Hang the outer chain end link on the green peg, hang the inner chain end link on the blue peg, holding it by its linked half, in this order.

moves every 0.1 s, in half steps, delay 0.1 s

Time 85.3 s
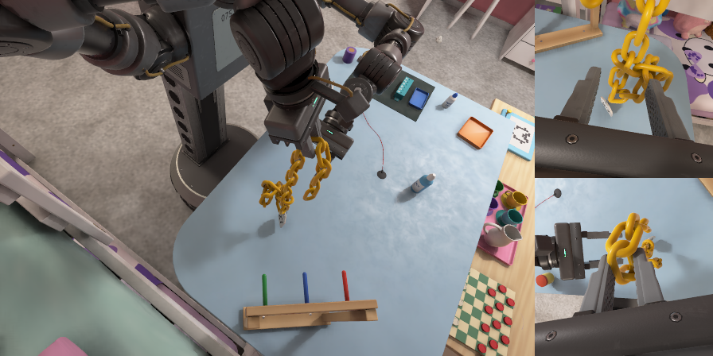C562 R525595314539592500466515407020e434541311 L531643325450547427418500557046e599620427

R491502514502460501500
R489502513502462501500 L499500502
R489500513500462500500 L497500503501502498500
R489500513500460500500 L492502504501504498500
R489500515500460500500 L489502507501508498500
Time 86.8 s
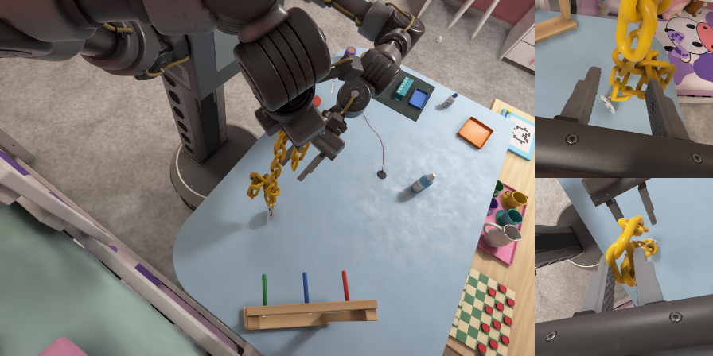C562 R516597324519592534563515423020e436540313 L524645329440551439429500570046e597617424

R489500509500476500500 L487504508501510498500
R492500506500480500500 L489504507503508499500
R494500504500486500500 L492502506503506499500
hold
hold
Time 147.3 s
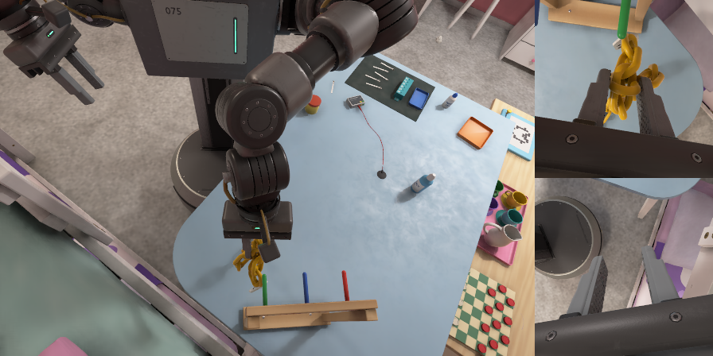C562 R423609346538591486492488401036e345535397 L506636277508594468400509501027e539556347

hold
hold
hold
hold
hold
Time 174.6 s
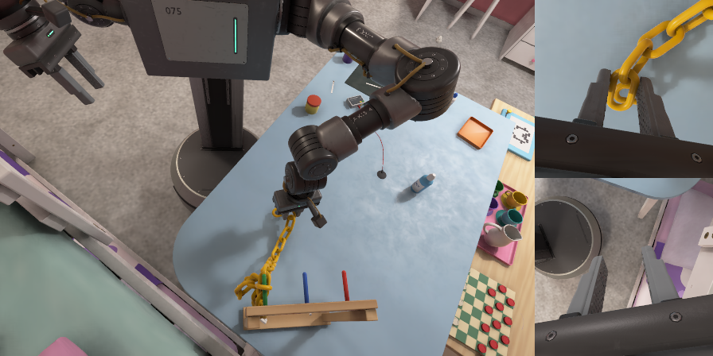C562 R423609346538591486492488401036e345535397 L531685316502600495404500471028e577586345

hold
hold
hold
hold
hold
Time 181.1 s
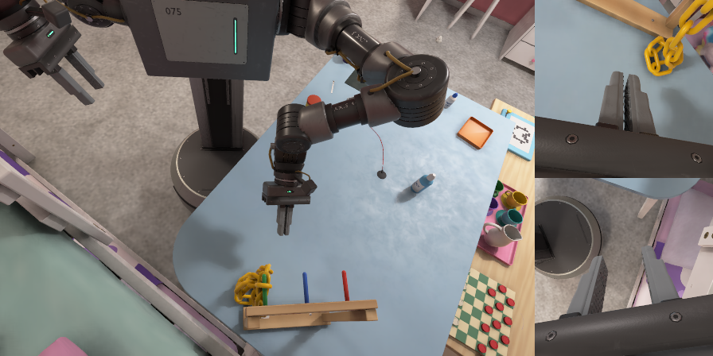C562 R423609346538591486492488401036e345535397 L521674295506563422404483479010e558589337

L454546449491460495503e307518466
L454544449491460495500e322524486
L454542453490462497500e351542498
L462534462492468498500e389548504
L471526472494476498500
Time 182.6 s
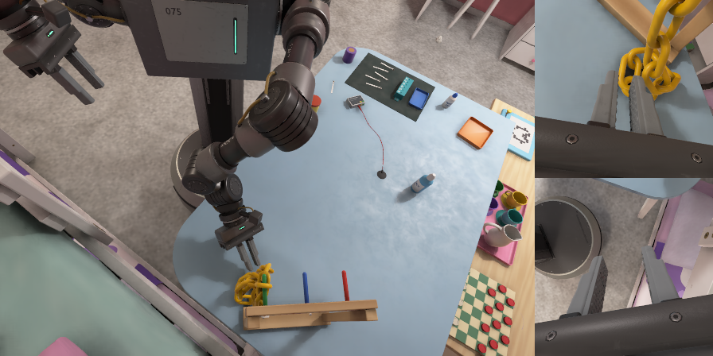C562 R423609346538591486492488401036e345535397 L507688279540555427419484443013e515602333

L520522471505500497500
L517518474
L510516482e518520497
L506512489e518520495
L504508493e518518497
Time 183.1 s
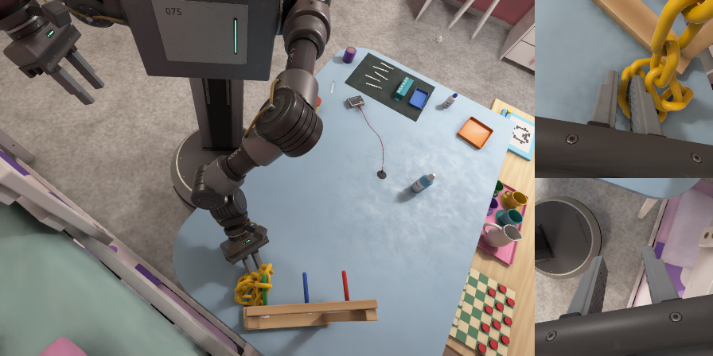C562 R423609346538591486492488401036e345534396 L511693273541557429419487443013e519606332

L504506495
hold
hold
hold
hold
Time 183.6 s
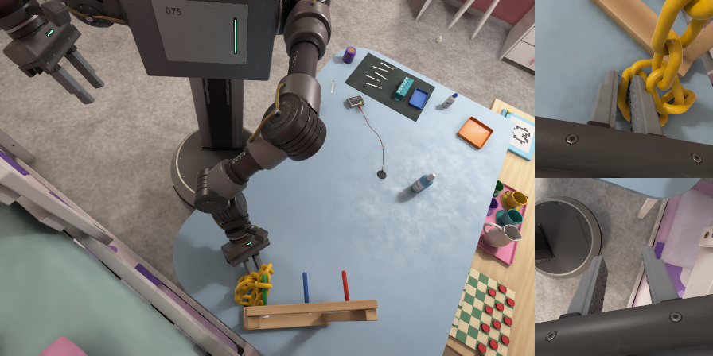C562 R423609346538591486492488401036e345535397 L511694272541556428419486443013e520607332

hold
L500504500502500501487
hold
hold
hold
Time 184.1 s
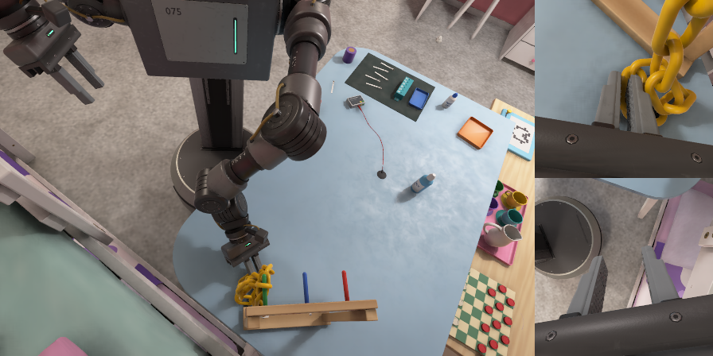C562 R423609346538591486492488401036e345535397 L511694272541557428419486443007e520607332

hold
hold
hold
hold
hold
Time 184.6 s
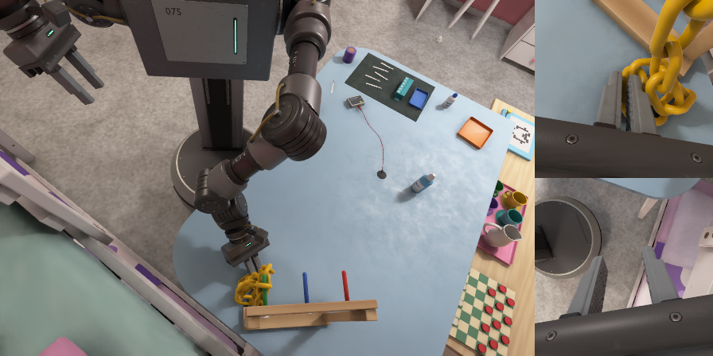C562 R423609346538591486492488401036e345535397 L511694272541557428419486443006e520607332

hold
L504500514502506501500
L507498530502514501500
L513496538500522500500
L519496540500528500500
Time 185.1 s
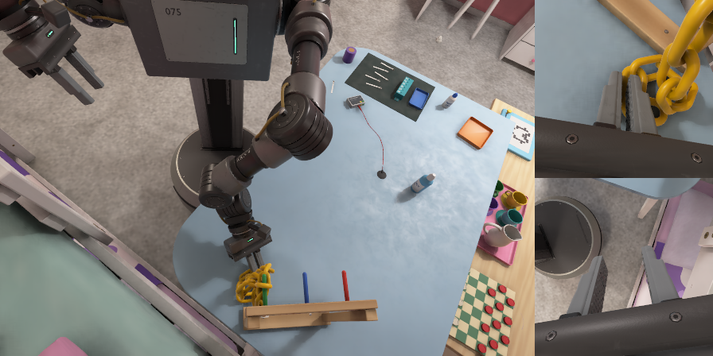C562 R423609346538591486492488401036e345535397 L512694277534557425414487450006e525605331

L520496536500534500500e581484497
L519500532500538500500e612494505
L520500528500540500500e634496514
L523500526500542500500e641484525
L522500528500540500500e625474528
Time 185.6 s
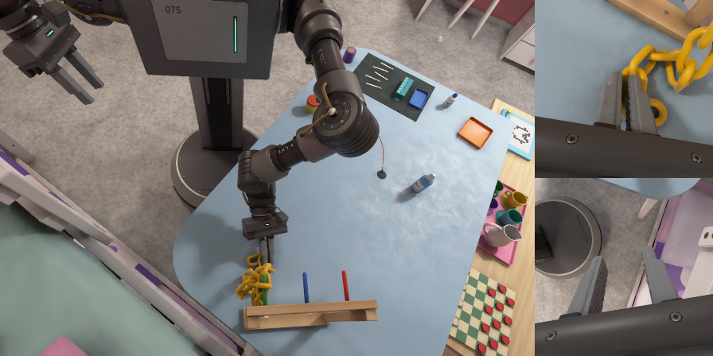C562 R423609346538591486492488401036e345535396 L518694285509557419403487480006e552602333

L519498525499536502500e603470532
L517498525501534503500e609492540
L518498523502534501500e626522554
L520498521500536500500e621538561
L522498522497538501500e610538563
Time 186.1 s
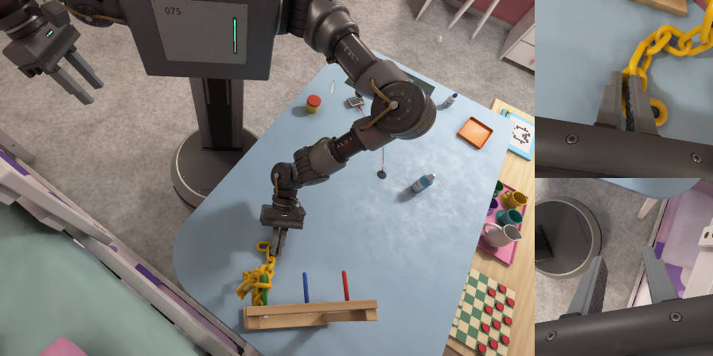C562 R423609346538591486492488401036e345535397 L522693291486558420401487508006e580602344

L522498522497542501500e603538571
L524498525497544501500e599536578
L526498523499544502500e590530580
L526500523499542502500e573524574
L526502523500544500500e564520574
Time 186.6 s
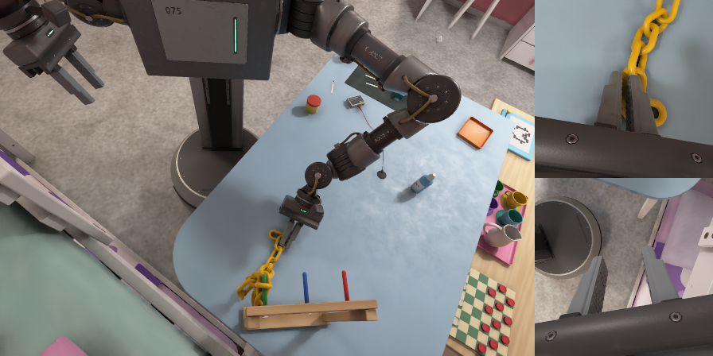C562 R423609346538591486492488401036e345535396 L528693297458557429410486542006e602610362

L528500524500544500500e552516565
L527502526500542500500e542518558
L527500526500542500500e533514548
L530502524500540500500e525510540
L525502521500534500500e516514528
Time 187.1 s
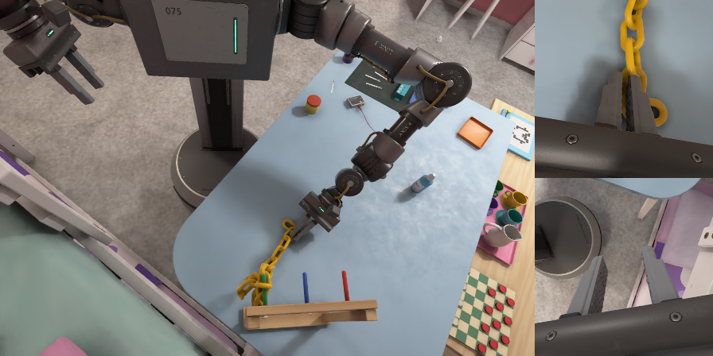C562 R423609346538591486492488401036e345535397 L535693304436557449431487572006e612613376

L518502516502526501510e512510521
L510502509502514501508e505510510
hold
hold
L500498500
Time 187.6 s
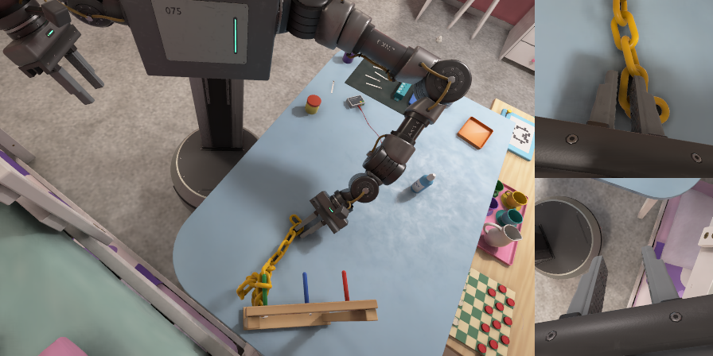C562 R423609346538591486492488401036e345535397 L538694306430557457440486579014e614615379

L502488501
L503478503501500498500
L503472503502502492500
L501474503506502487505
L499484502513502479500
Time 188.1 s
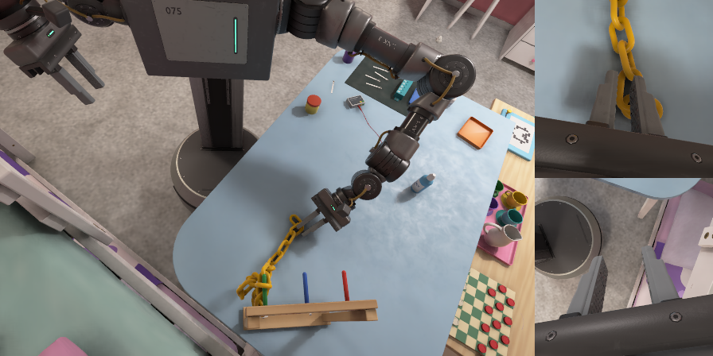C562 R423609346538591486492488401036e345535396 L539689306432561459440487579014e615611380

L497496501518502472508e485470470
L497502501519504466500
L497504503520504464503
L496500501520504464500
L496502501521504467504
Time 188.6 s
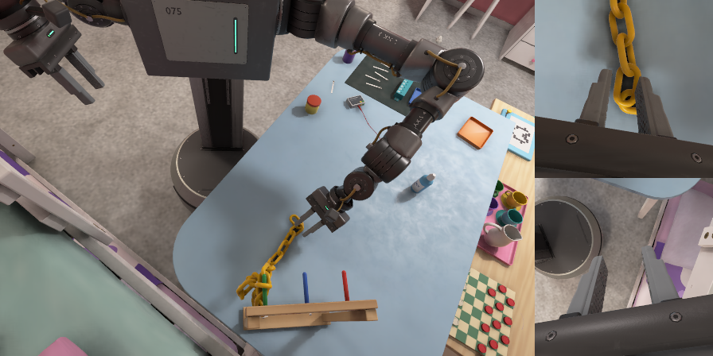C562 R423609346538591486492488401036e345535397 L538689307451582472440491579025e608602369

L497502501521504467500
L497502503521504467503
L497500503520502464500
L497498501520502464503
L497498501520504464500
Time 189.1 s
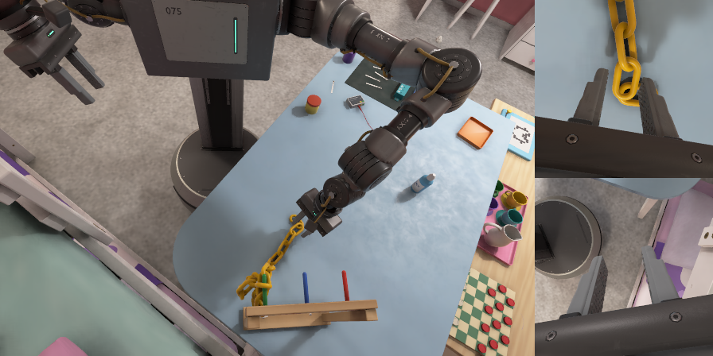C562 R423609346538591486492488401036e345535397 L537689307477597489440495580035e592592354

L497498501519504466504
L499498502519504466500
L499498502519502466503e411496450
L499498504522504465500
L497496503521504467500
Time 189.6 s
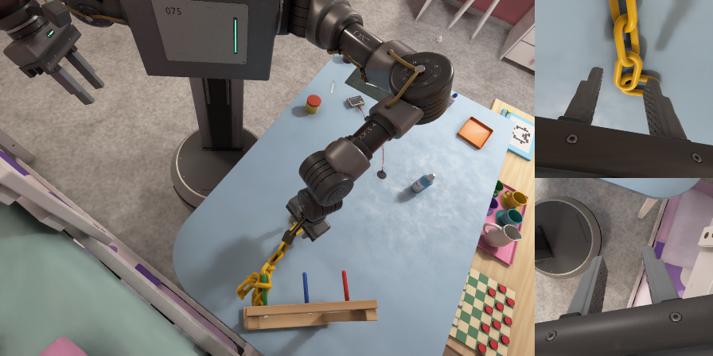C562 R423609346538591486492488401036e345535397 L537688308502600504441498580042e575588344

L497494501516504471500
L497496501511502478500
L499498502506500487500
L501500503504500495500
hold
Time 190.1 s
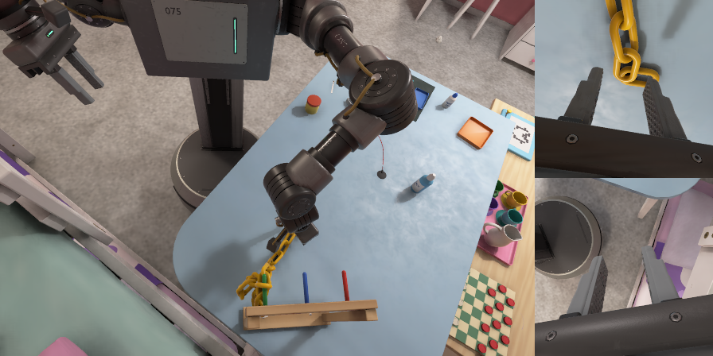C562 R423609346538591486492488401036e345535397 L537687308521596515442500582042e557588336

hold
hold
L493514496493492508494
L490526492488484517500
L492532493488484517500
L495528496490488511500
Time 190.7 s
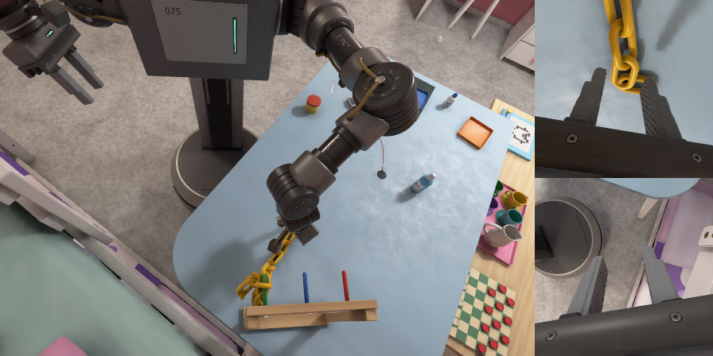C562 R423609346538591486492488401036e345535397 L535691307514598512437499578036e563591338

L498526499494494506500
L499520502
L500512500
hold
hold
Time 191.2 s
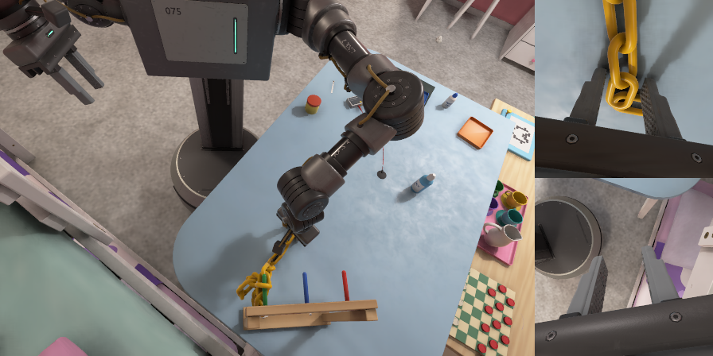C562 R423609346538591486492488401036e345535397 L535696307509599509434500575036e565594338

L502500501500500500464
hold
hold
hold
hold
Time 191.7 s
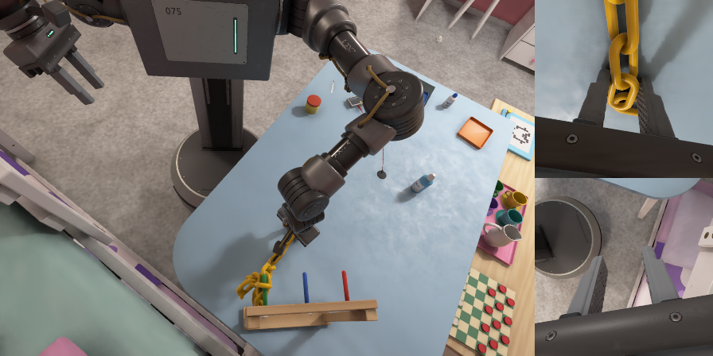C562 R423609346538591486492488401036e345535397 L535696307509599509434500575027e565594338

hold
hold
hold
hold
hold
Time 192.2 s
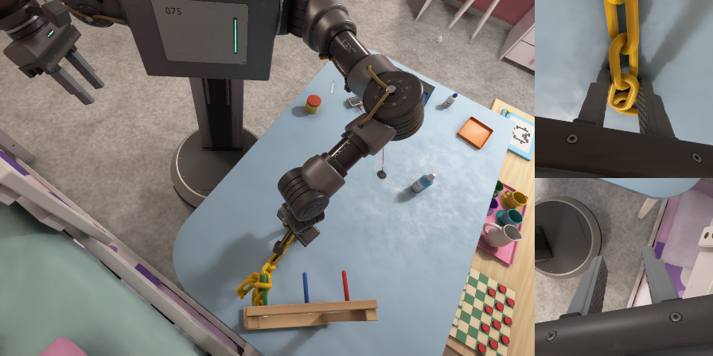C562 R423609346538591486492488401036e345535397 L535696307509599509434500575027e565594338

hold
hold
L498490499496500507500
L496480499491502516500
L495470496483504526500
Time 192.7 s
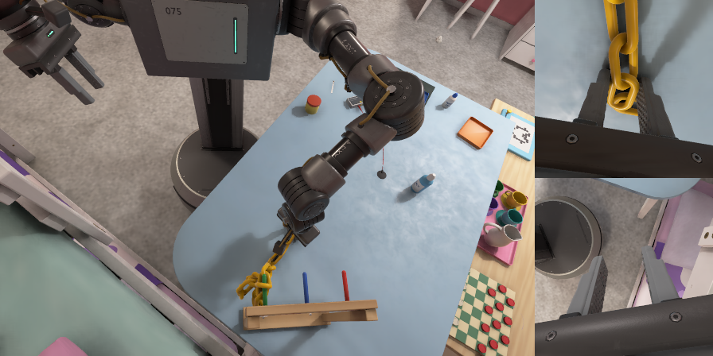C562 R423609345538591486492488401036e345535397 L535695307507600507434499575027e569593340

L495464496479504531500
L493460496479504533500
L492460498479504533500
L493462496479504533500
L493462496479504533500
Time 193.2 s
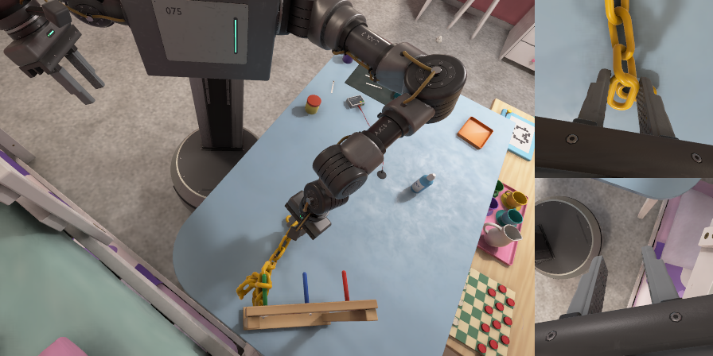C562 R423609346538591486492488401036e345535397 L533686306481598490438496578027e590592353

L493464496479504533500
L494464498479504533500
L494466498479504533500
L495466496478504535500
L494468498478504535500
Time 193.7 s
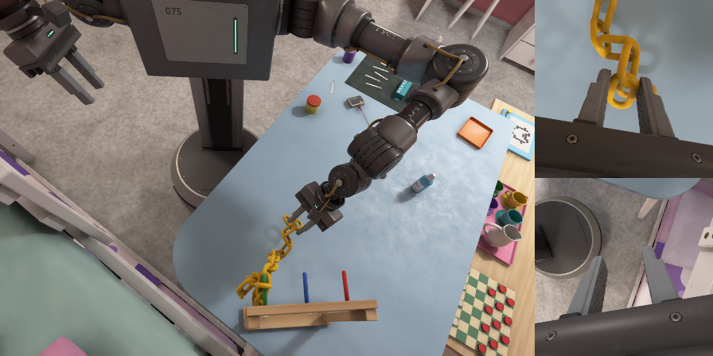C562 R423609346538591486492488401036e345535397 L532677305454585474442494581027e606598367

L495468496479504533500
L494470498479504533500
L495470496479504533500
L496472499479504533500
L496472499479504533500e522530537
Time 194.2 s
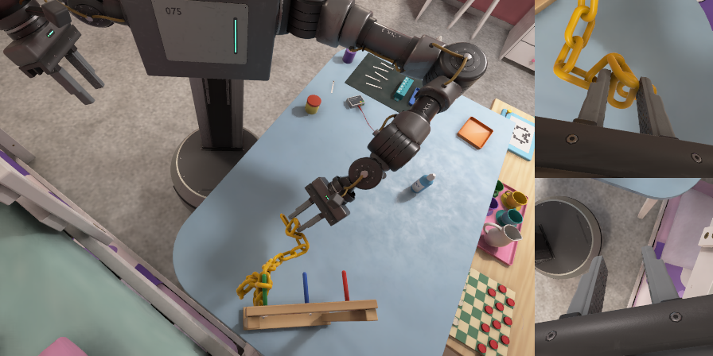C562 R423609346538591486492488401036e345535397 L530669304432562462447493584027e615607380

L497474497478504535500e515530530
L495474496478504535500
L497476497479502533500
L496476499479504533500
L496478499479504533500
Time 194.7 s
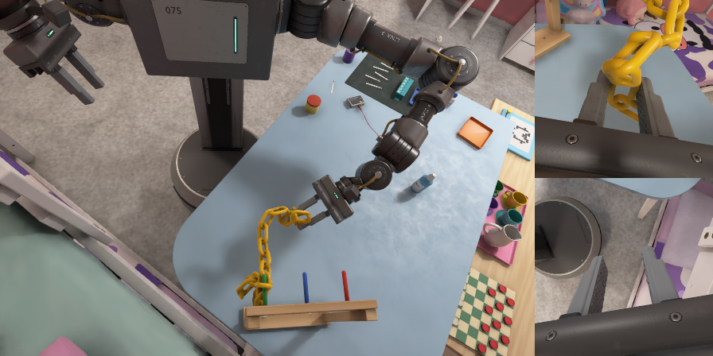C562 R423609346538591486492488401036e345535396 L529662304417532455451494587027e618615386

L494480498479504533500
L494482498479504533500
L496480499476504534500
L498482499476502534500
L496484499479502533500
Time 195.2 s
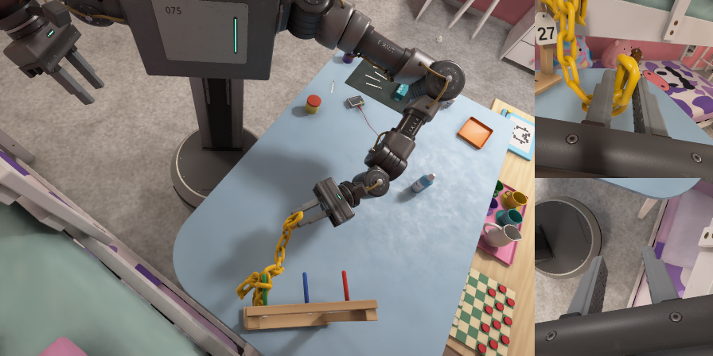C562 R423609346538591486492488401036e345535396 L529658303410503456455497590019e616623386

L496486499482502528500
L498490499487502521500
L500494500492502512500
hold
hold
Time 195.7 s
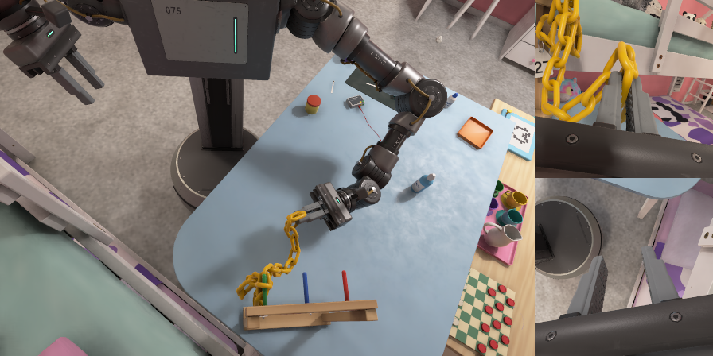C562 R423609346538591486492488401036e345535396 L528655303412478459458501591007e612634383

hold
hold
hold
hold
hold
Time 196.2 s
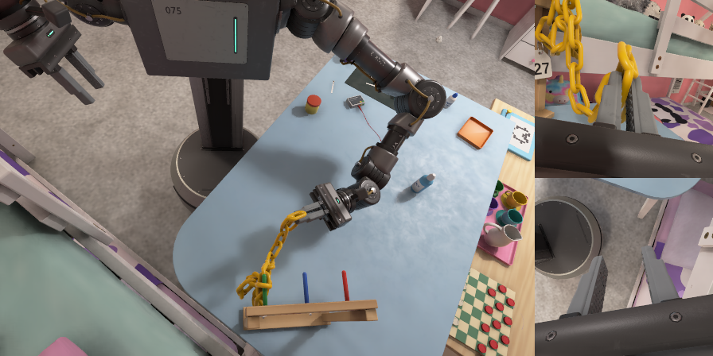C562 R423609346538591486492488401036e345535396 L528655303412478459457501590007e612634383

hold
hold
hold
hold
hold
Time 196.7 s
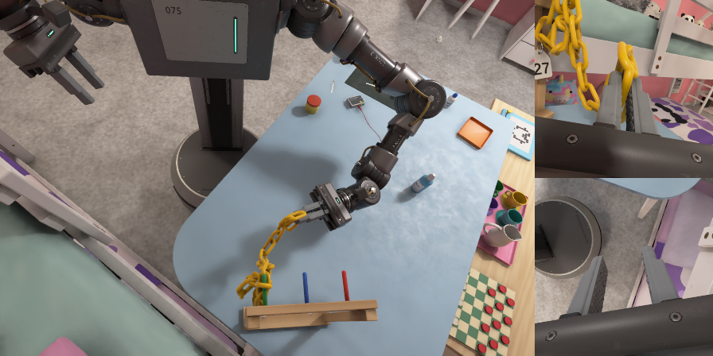C562 R423609346538591486492488401036e345535396 L528655303412478459457501591007e612634383

hold
hold
hold
hold
hold
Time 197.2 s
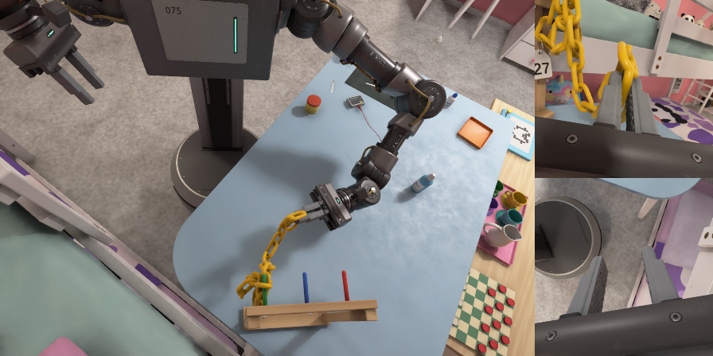C562 R423609346538591486492488401036e345535396 L528655303412478459457501590007e612634383

hold
hold
hold
hold
hold
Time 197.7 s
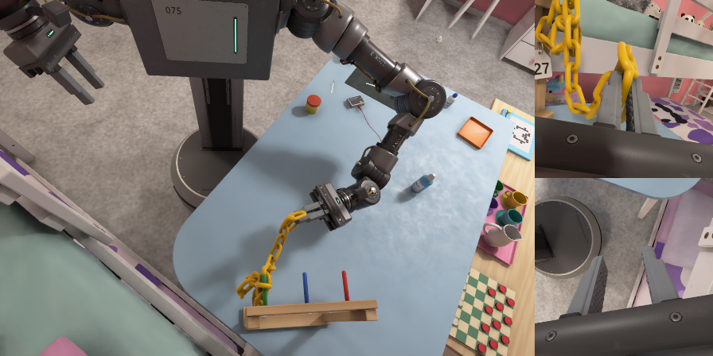C562 R423609346538591486492488401036e345535396 L528655303412478459457501590007e612634383

hold
hold
hold
hold
hold
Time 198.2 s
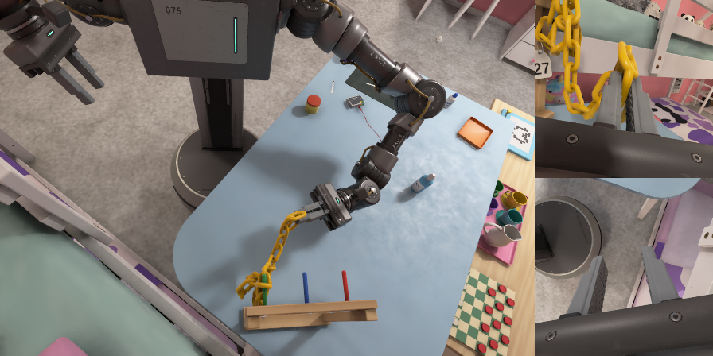C562 R423609346538591486492488401036e345535396 L528655303412478459457501590007e612634383

hold
hold
hold
hold
hold
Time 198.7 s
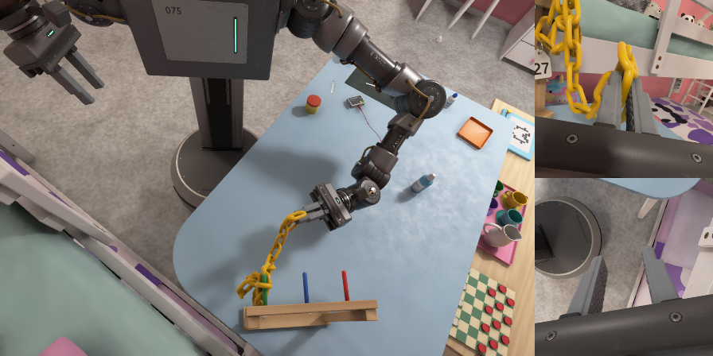C562 R423609346538591486492488401036e345535396 L528655303412478459457501590007e612634383

hold
hold
hold
hold
hold
